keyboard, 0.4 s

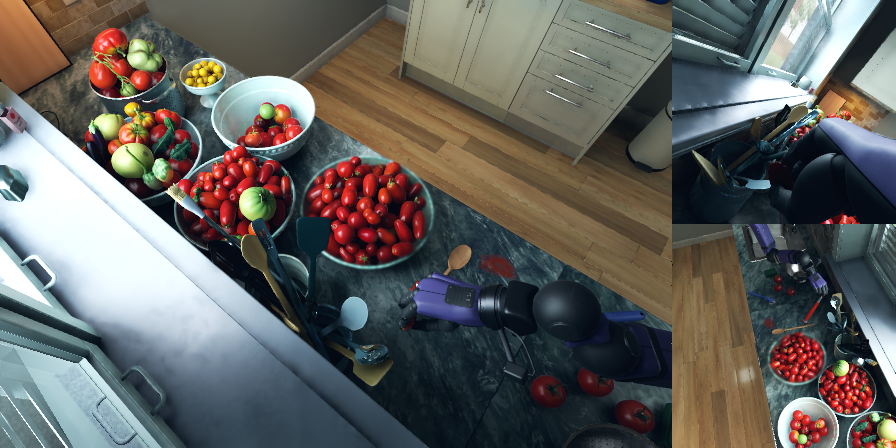R 120 638 178, -32 95 -1, -87 -29 40, 1, tips 16 40 120, 23 58 121, 5 54 123, -8 28 64, -17 31 56. Base. Camera 929, -1 86 50, 100 1 0

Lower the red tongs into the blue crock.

> a57 r69 w7 k7 q1 j6 x1 thumb -1 -1 0 index -1 -2 0 middle 0 -1 -1
